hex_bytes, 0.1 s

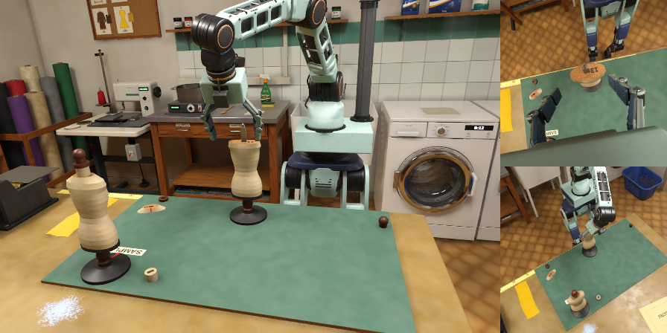R -52 247 879, 8 89 45, 98 1 -19, 107. Base. Camera 517, -2 36 93, 100 5 0

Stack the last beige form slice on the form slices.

7B66EA7CA8897A66D438F800800800
